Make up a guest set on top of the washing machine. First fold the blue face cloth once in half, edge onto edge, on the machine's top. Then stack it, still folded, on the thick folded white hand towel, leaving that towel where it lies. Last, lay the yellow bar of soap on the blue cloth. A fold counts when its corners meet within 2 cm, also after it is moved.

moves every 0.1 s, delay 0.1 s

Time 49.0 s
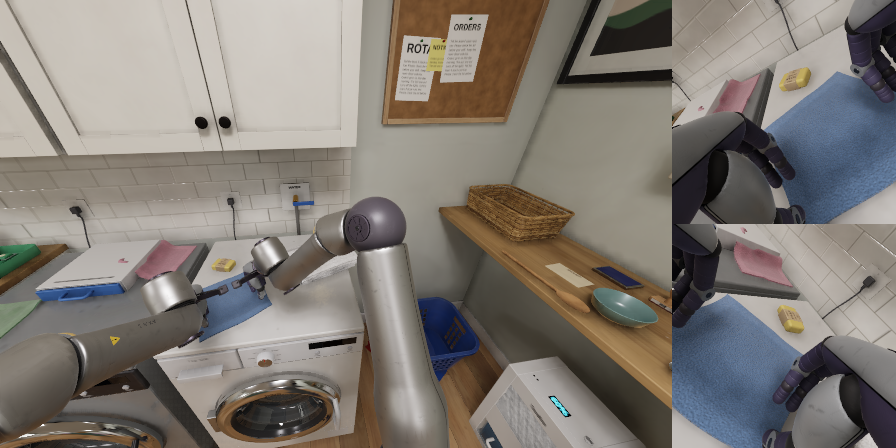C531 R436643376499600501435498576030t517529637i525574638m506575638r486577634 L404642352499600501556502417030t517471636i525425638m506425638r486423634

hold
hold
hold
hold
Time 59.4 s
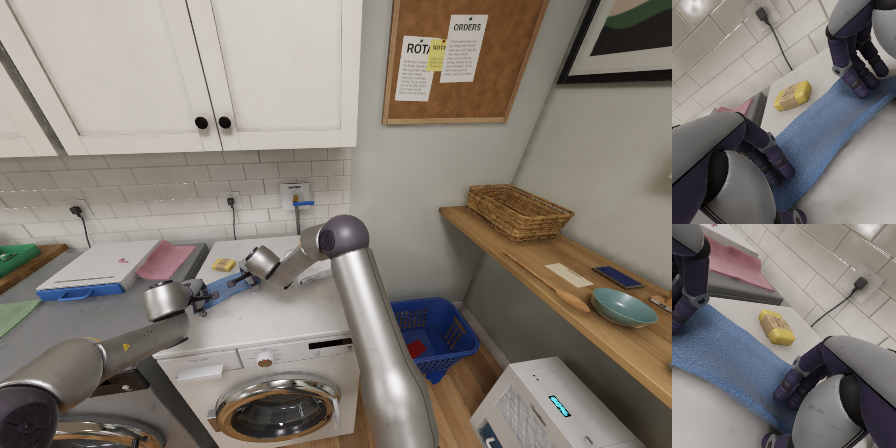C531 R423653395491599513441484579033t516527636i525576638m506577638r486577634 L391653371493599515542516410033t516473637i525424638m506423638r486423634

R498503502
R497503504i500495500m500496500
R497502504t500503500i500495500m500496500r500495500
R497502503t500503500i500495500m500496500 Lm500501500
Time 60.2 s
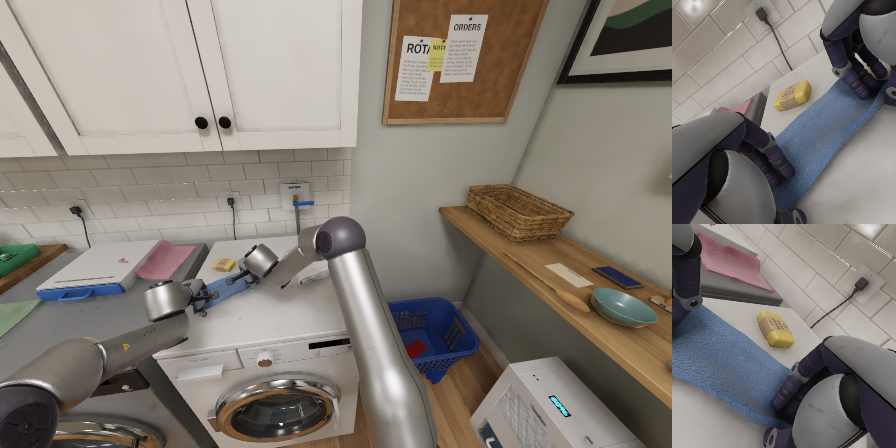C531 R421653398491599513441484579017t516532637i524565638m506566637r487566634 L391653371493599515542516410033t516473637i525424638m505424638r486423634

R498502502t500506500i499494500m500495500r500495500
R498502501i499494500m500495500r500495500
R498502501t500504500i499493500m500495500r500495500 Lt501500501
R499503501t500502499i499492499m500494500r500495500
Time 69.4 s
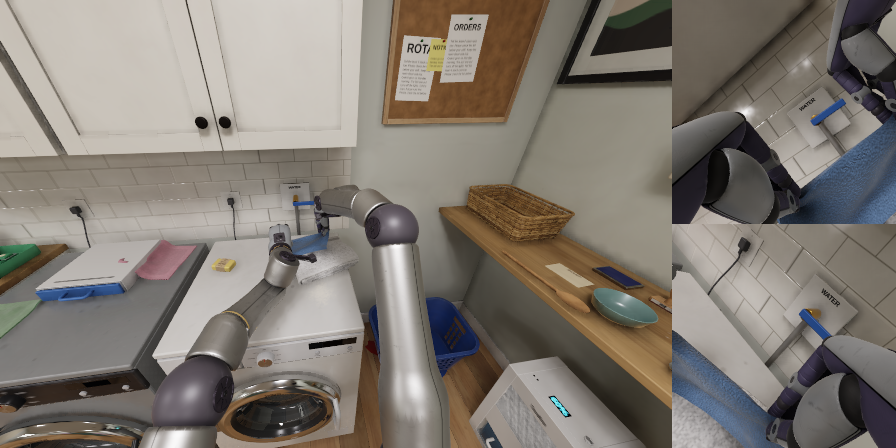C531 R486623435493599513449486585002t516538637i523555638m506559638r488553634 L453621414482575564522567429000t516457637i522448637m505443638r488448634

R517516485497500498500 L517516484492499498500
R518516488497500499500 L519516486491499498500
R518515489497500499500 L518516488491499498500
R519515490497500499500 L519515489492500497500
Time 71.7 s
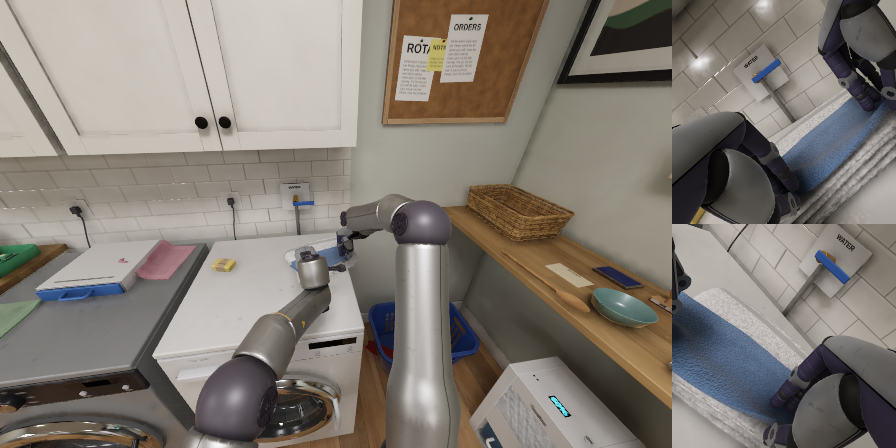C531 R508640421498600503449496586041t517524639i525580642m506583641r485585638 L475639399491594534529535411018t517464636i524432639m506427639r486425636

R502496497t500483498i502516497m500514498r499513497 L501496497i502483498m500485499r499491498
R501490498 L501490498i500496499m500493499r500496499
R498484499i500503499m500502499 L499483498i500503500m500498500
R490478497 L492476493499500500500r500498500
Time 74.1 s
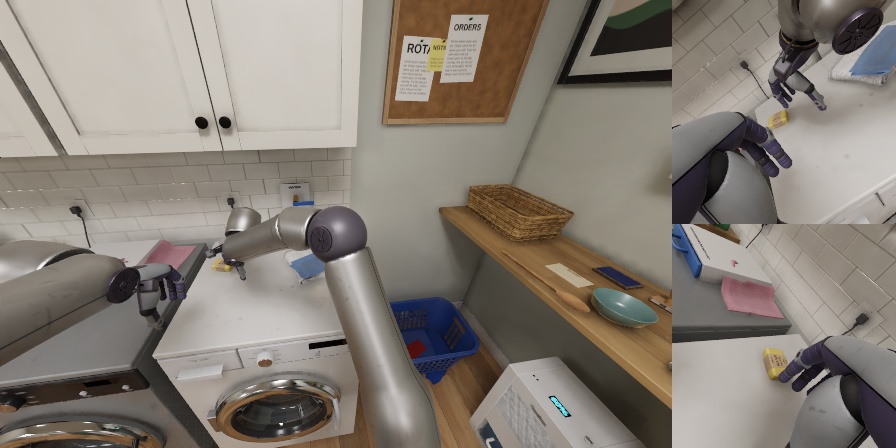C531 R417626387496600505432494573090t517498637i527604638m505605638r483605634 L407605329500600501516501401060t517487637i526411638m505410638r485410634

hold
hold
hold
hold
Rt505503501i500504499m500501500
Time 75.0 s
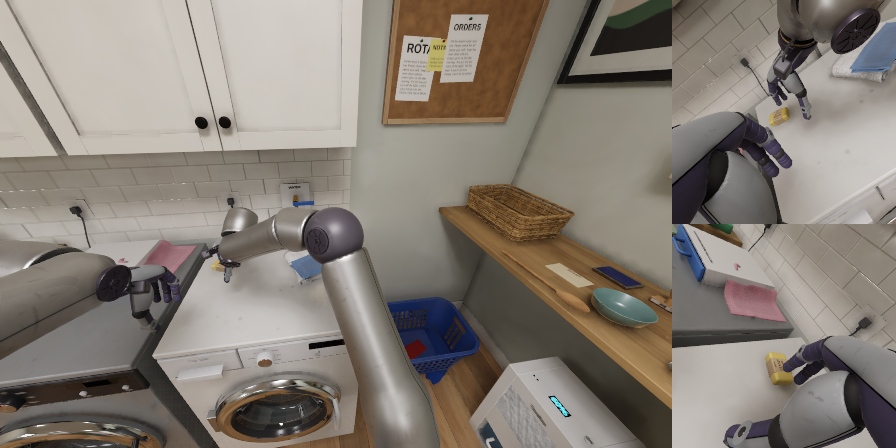C531 R415626387496600505431493572081t563528633i530627631m506624637r482615632 L406605328500600500517500401060t517487637i526411638m506410638r485410634

Rt487572455i503523481r497533481
Ri501511489m500516486r498518485
Rt484515492i501505494m500506493r499509491
Rt492504499i500503496m500503496r499505495
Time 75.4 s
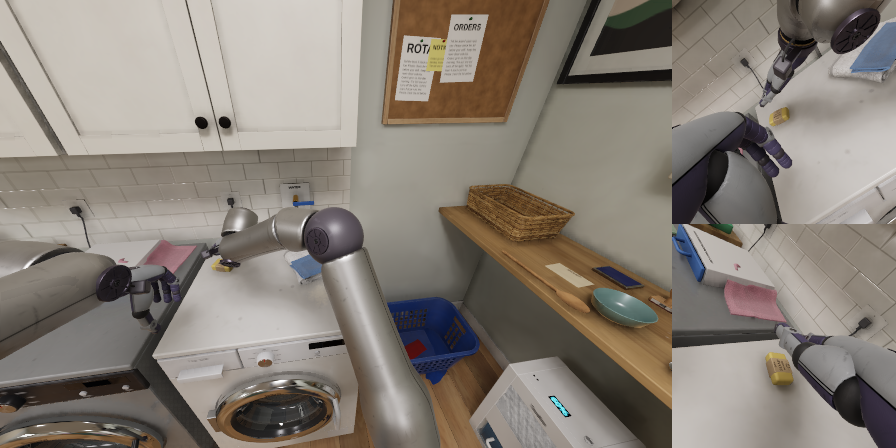C531 R415626387495600505431493572033t566612583i533656609m505667615r478657610 L406605328500600500517500401060t517487637i526411638m506410638r485410634

R499503501
R497509503t498501499
R494518507
R491526511
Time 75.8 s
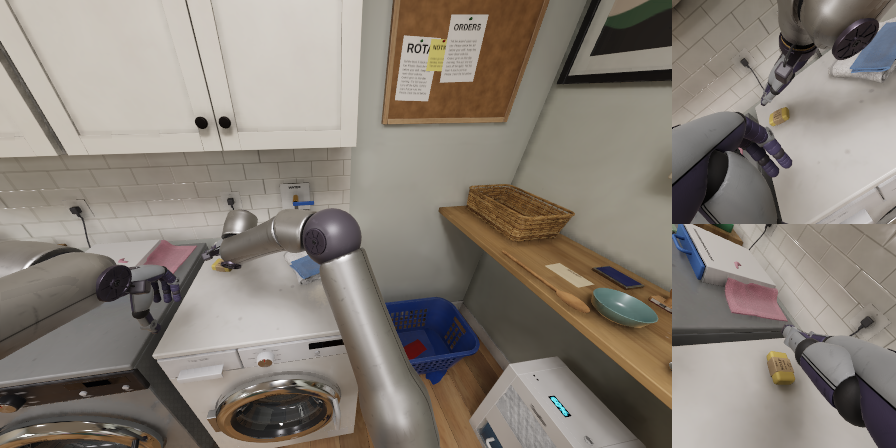C531 R414629388496600505431493572034t561614582i533659606m505670611r478660606 L406605328500600500517500401060t517487637i526411638m506410638r485410634

R489531513
R488533513
R488532512
R490528512
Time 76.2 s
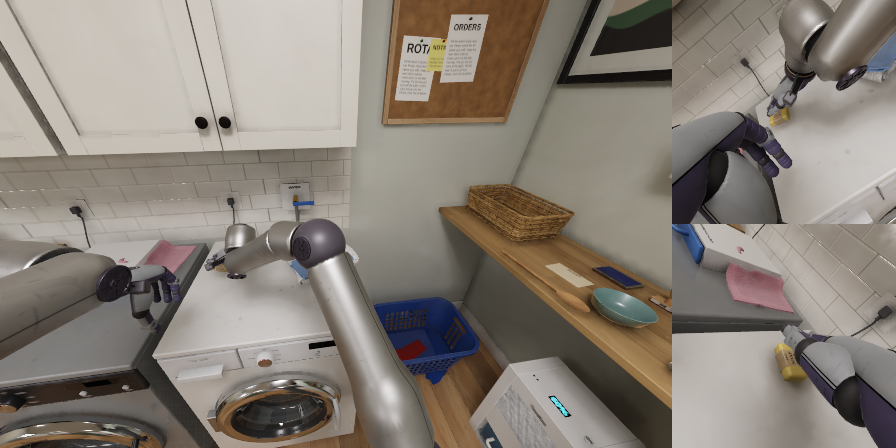C531 R409643393496600505431494572033t561614582i533659606m505670611r478660606 L406605328500600500517500401060t517487637i526411638m505410638r485410634

R491523511
R491520510
R493518508
R495514505
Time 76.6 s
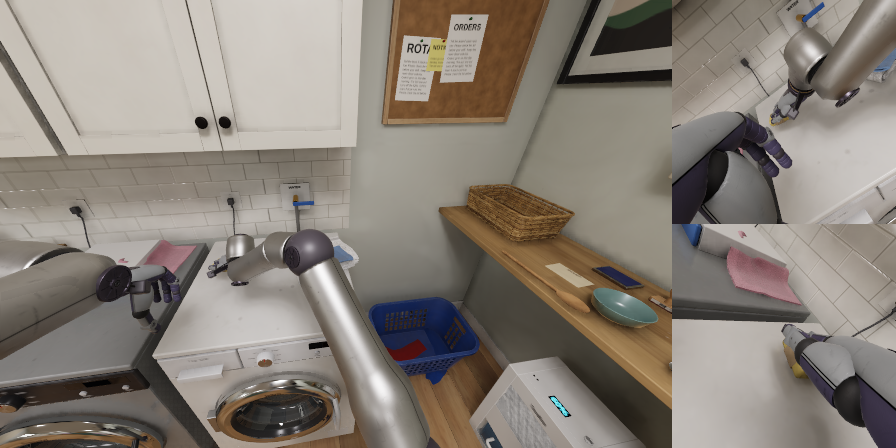C531 R405653398496600505431493572033t561614582i533659606m506670611r478660606 L406605328500600500517500401060t517487637i526411638m506410638r485410634

R497511503
R498509502
R499506502
hold
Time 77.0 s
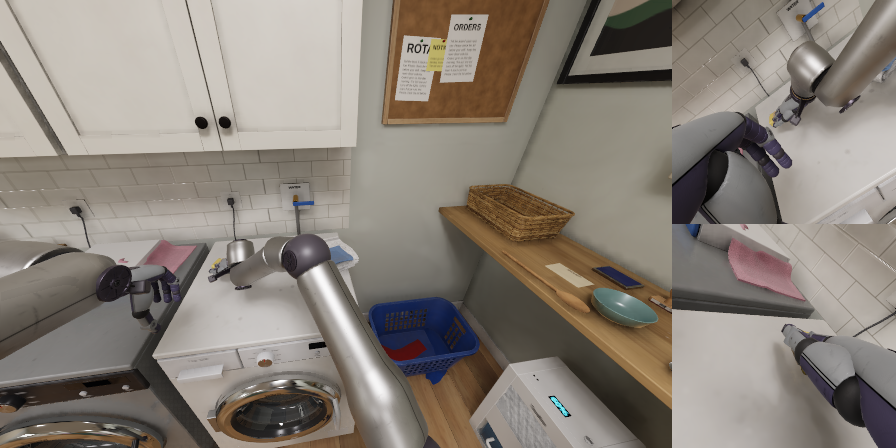C531 R404658399495600505431493572034t561614582i533659606m505671610r478660606 L406605328500600500517500401060t517487637i526411638m506410638r485410634

hold
hold
R500502499
R500503499
R501503499m500498502
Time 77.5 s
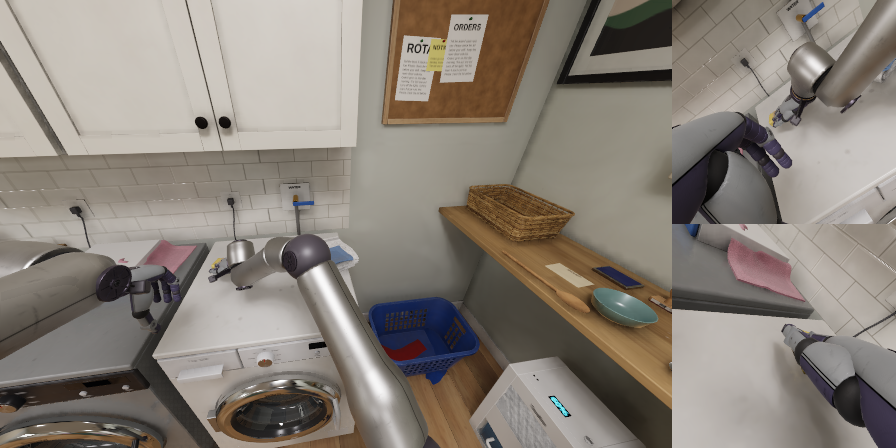C531 R404658399495600506431493572034t561614582i533659606m506671610r478660606 L406605328500600500517500401060t517487637i526411638m506410638r485410634

R501503499499501500500
hold
Rm500497504
R502502499
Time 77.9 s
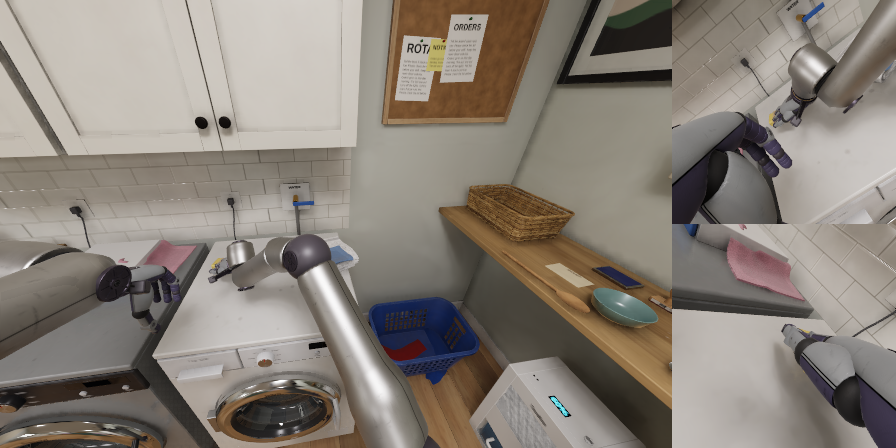C531 R404658399495600506432492573034t561614582i533659606m505671609r478660606 L406605328500600500517500401060t517487637i526411638m505410638r485410634

R507502495499500499500
R514502491499499499500m500496505
R520502486
R524503483m500496505
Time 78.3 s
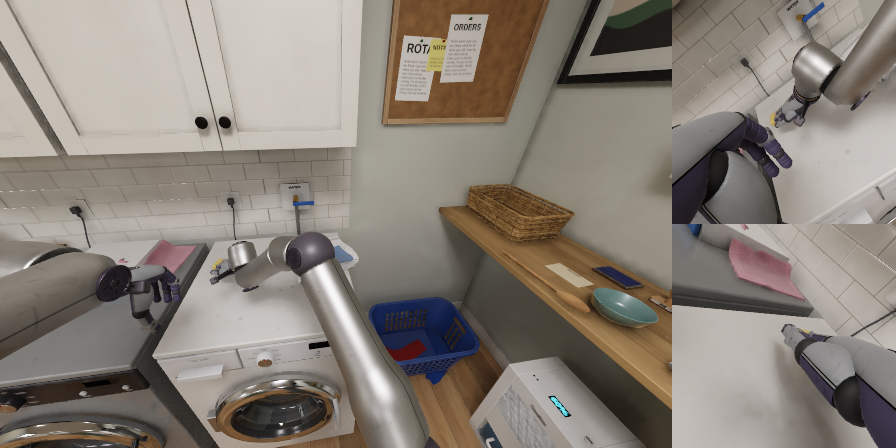C531 R406658397495600506431492572034t561614582i533659606m506671609r478660606 L406605328500600500517500401060t517487637i526411638m505410638r485410634

R526503480m500496505
R527503480m500496505
R526503480
R524503481
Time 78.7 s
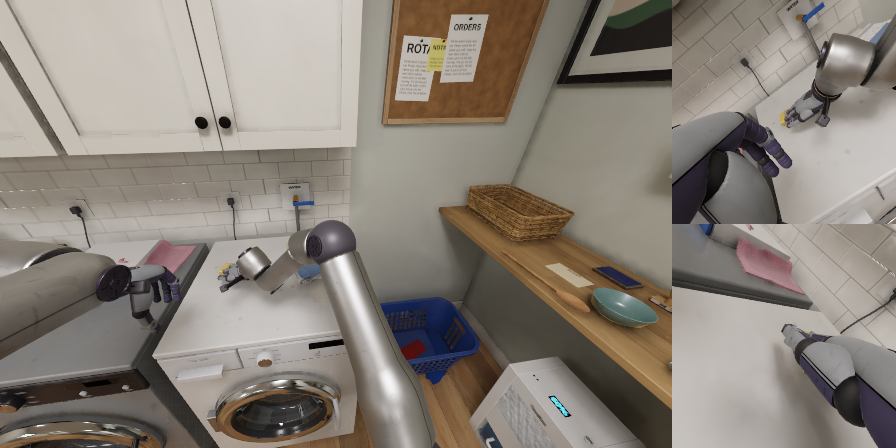C531 R417658390495600506431492572034t561614582i533659606m505671610r478660606 L406605328500600500517500401060t517487637i526411638m506410638r485410634

R521503483498499499500
R517501487
R510495493
R503487498499501499500
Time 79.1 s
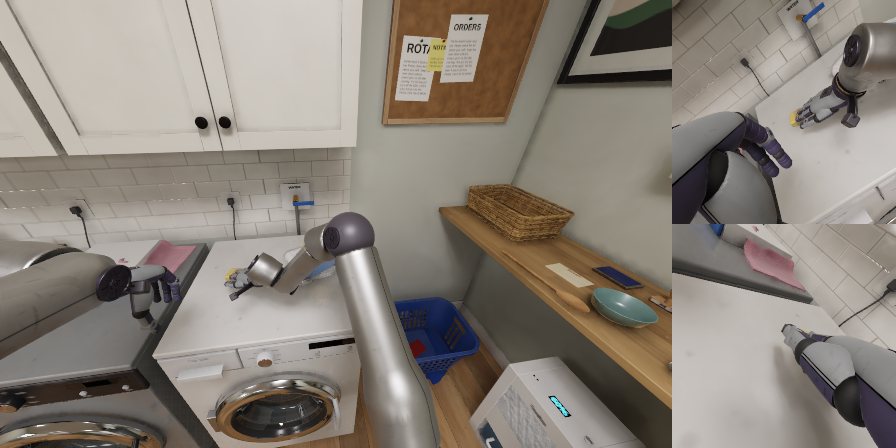C531 R426658383494600506430492571034t561614582i533659606m505671610r478660606 L406605328500600500517500401060t517487637i526411638m505410638r485410634

R497477504499505500500m500497503
R493473508499510500500m500501498
R490479512499514499500m500503497
R488488514499516499500
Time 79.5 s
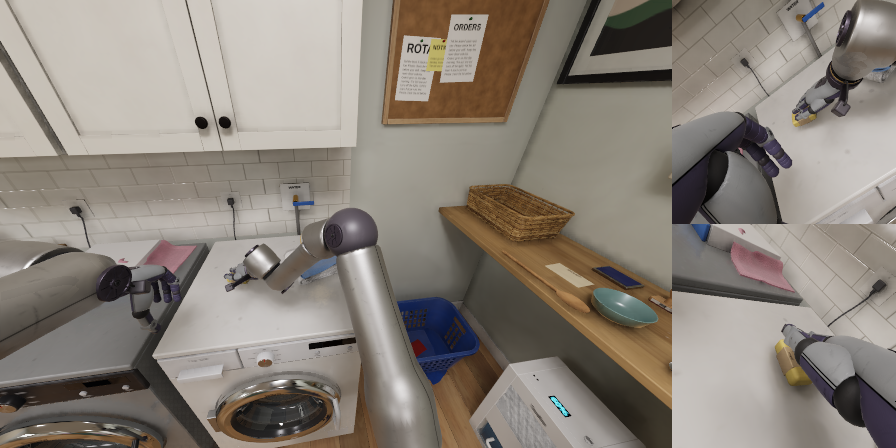C531 R425649384495600505436493577032t561614582i533659606m506667614r478660606 L406605328500600500517500401060t517487637i526411638m506410638r485410634

R487491515500517499500m500502498
R487492515500518499500
R487493515500518500500m500501498
R487493515500517500500
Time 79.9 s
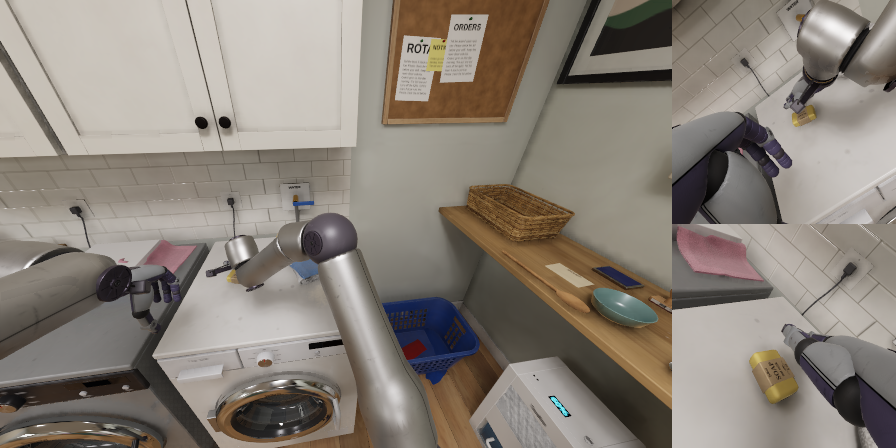C531 R420645391497600504458495590034t561614582i533659606m505670611r478660606 L406605328500600500517500401060t517487637i526411638m505410638r485410634

R487492516500517500500
R487492515500517499500
R487493515500517499500
R487493515500517500500
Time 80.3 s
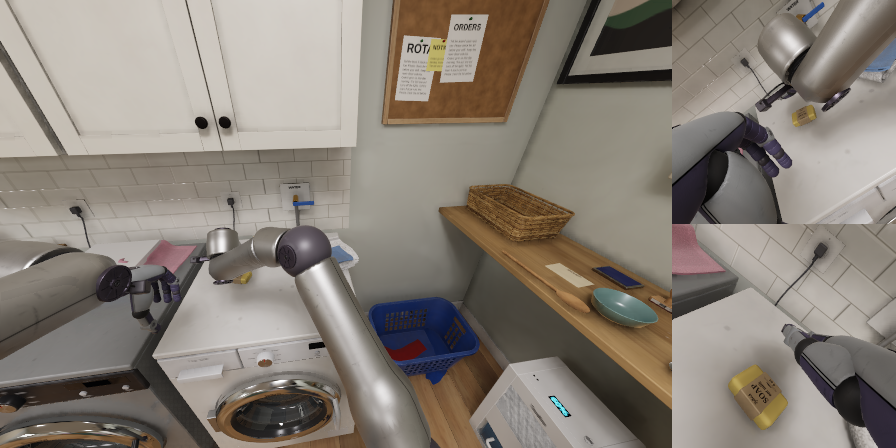C531 R414641397499600504483496598034t561614582i533659606m505671610r478660606 L406605328500600500517500401060t517487637i526411638m505410638r485410634

R488493515500517500500
R488493514500515499500
R491495511501511499500
R494497506501507500500
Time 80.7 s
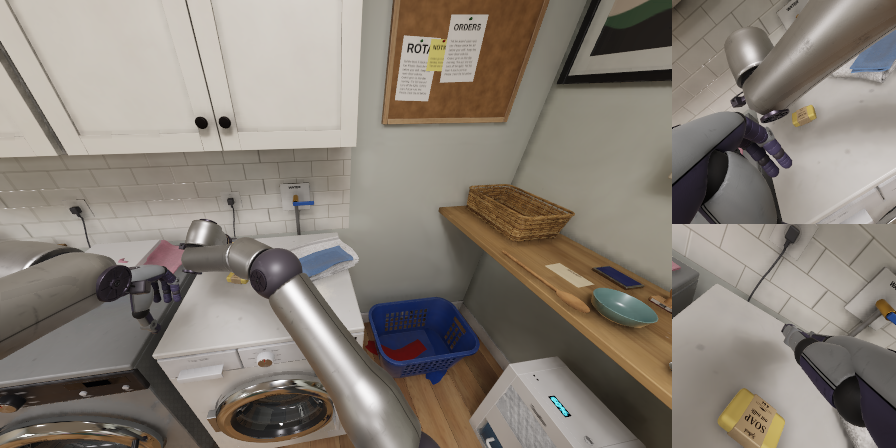C531 R409638404500600503508497600034t561614582i533659606m505671610r478660606 L406605328500600500517500401060t517487637i526411638m505410638r485410634

R497498503500504500500 L500499500
hold
L500500500
hold
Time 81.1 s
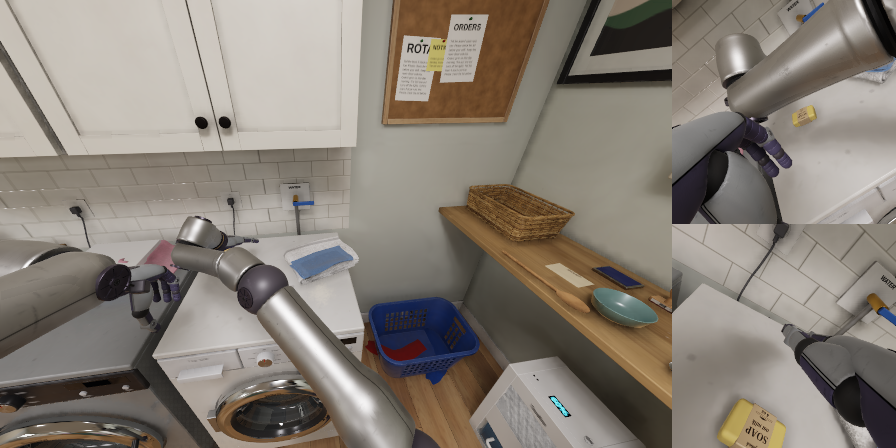C531 R407638405501600503515497599034t561614582i533659606m505671610r478660606 L406604328500600500517500401060t517487637i526411638m506410638r485410634

Ri500501499m500499501
Rt512492504i499496505m500496504
Rt525465522i498482518m500487513r501494507
Rt516432542i497471525m500466523r502482516
Rt479407550i496463525m500462521r504465524
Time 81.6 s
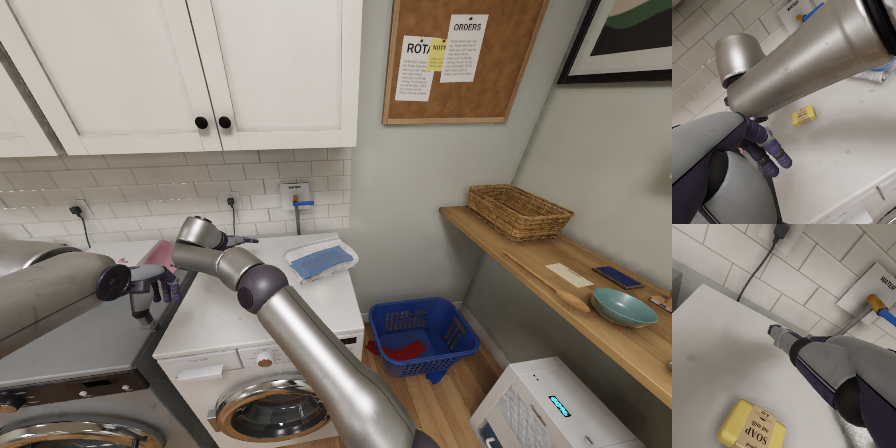C531 R407638405501600503515497599043t579596593i532649617m505663618r478657610 L406604328500600500517500401060t517487637i526411638m505410638r485410634

Rt437405535m500461514r503471518
Ri498483508m500476506r502479510
Rt466469500m500486502r501487504
Rt488487497r501491503
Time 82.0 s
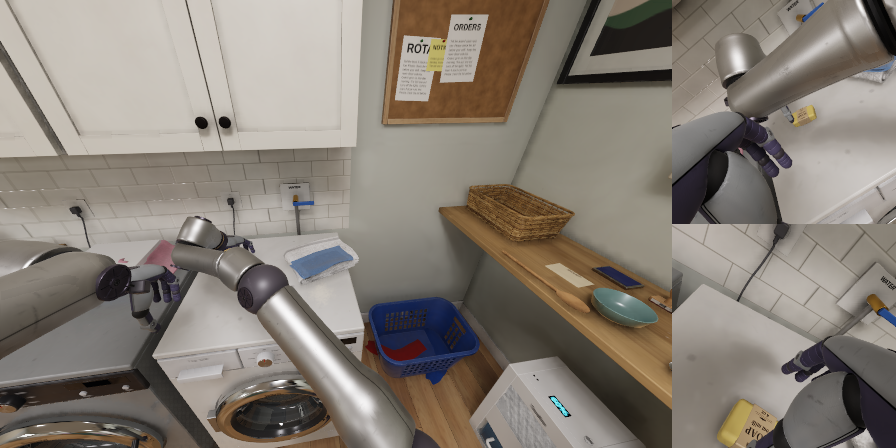C531 R407638405501600503515497599105t526495638i529616637m505619638r482624632 L406604328500600500517500401060t517487637i526411638m506410638r485410634

R500501500t493500499i500497501m500495500r501491502
R499506501t494508500i499492501m500491500r501489501
R499513502t496515500i499489500m500488500r501488500
R498520502t499513500i499489500m500488500r501489500
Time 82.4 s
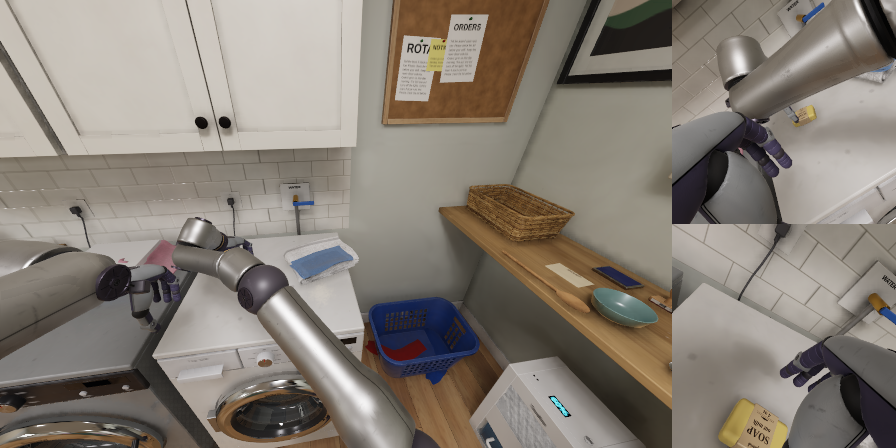C531 R407639406501600503515497599098t517496637i528609639m506611638r483611634 L406604328500600500517500401060t517487637i526411638m506410638r485410634

R498524502t499505500i499490499m500488500r501489500
R499523501t500504500i500495500m500495500r501491500
R500519501t500503500i500495500m500495500r500496500
R500515500t500506500i500499500m500501500r500497500
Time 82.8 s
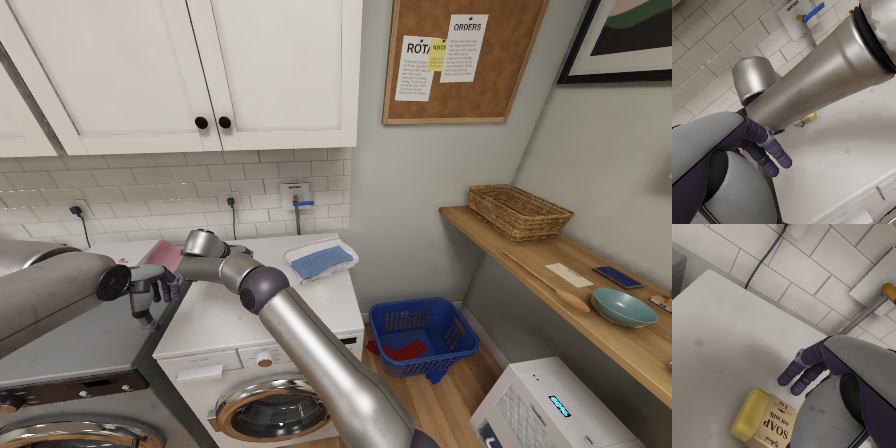C531 R406649406501600503515497599077t517505637i527598638m505599638r484598634 L406604328500600500517500401060t517487637i526411638m506410638r485410634

R500513500t500511500i500496500m500498500
R500507500t500502500i500499500m500499500
Rt500497500i500498500m500497500
Rm500498500
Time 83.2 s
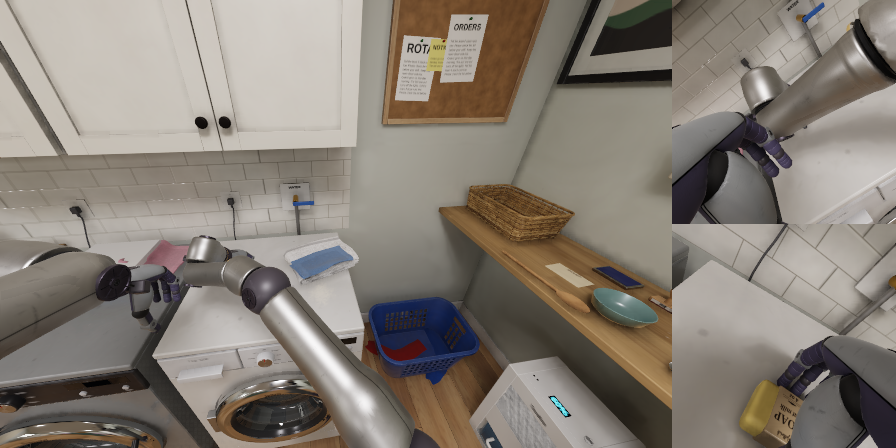C531 R406654406501600503515497599067t517512637i527596638m505597638r484596634 L406604328500600500517500401060t517487637i526411638m506410638r485410634

hold
Rt500503500i500497500m500497500r500498500
Rt500509500i499492500m500492500r501492500
Rt500512500i499488500m500488500r501489500
Rt500511500i499488500m500488500r501488500
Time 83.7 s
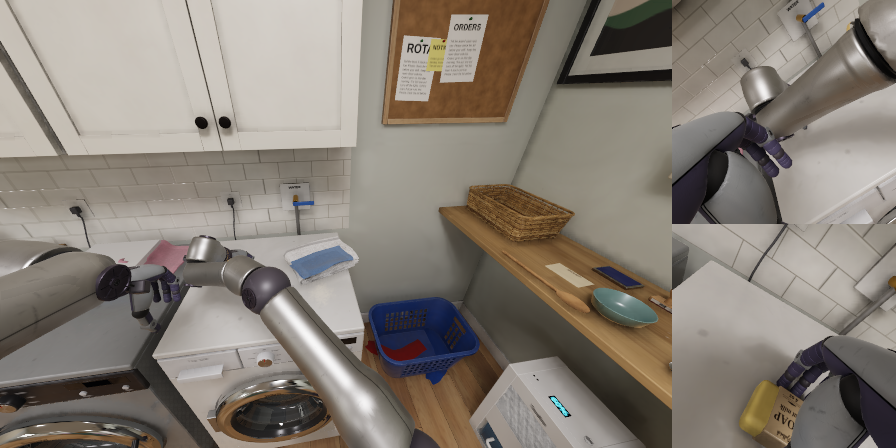C531 R406654406501600503515497599065t517511637i526592638m506593638r484594634 L406604328500600500517500401060t517487637i526411638m506410638r485410634

Rt500510500i499488500m500488500r501488499
Rt500498500i500499500m500499500r501494499
Rt501511498i500496499m500499499r500498499
Rt501524495i499490498m500497498r500498500
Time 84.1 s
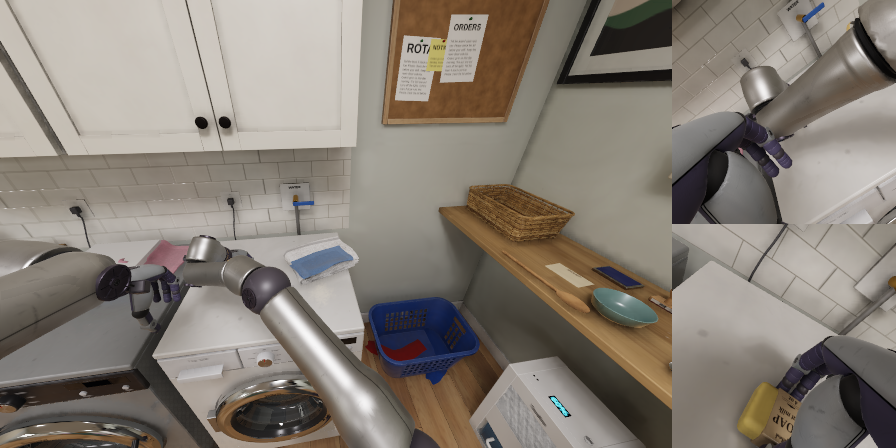C531 R406653406501600503515497599049t517516637i525582638m506582638r485581634 L406604328500600500517500401060t517487637i526411638m505410638r485410634

Rt502533492i499484496m500492497r500497500
Rm500491497r500496499
Rt501532492i498481496m500488497r500495499
hold
hold
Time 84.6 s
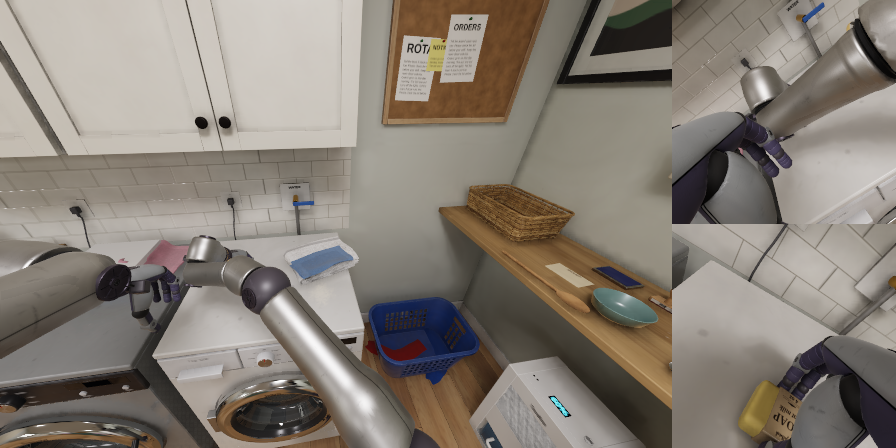C531 R406654406501600503515497599046t517519637i525582638m505582637r485582634 L406604328500600500517500401060t517487637i526411638m505410638r485410634

R500491499
R501481499
R501471499
R503465498
